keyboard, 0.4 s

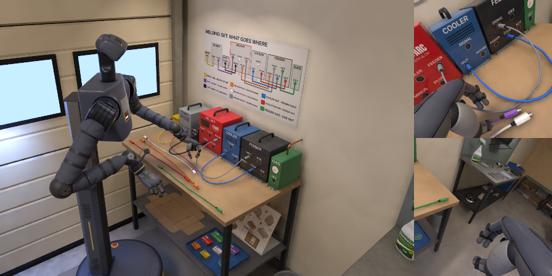R -210 953 1332, 16 98 10, 86 -9 -50, 23, tips 15 28 124, 24 66 126, 6 66 125, -10 41 66, -22 39 60. L -52 1036 1848, 9 97 -22, -91 -1 -42, 23, tips 15 -27 125, 24 -66 125, 6 -65 126, -10 -40 66, -21 -39 59. Base. Camera 1938, 1 44 90, 100 -3 0

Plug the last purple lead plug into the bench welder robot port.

L> a9 f15 w14 i4 e3 j1
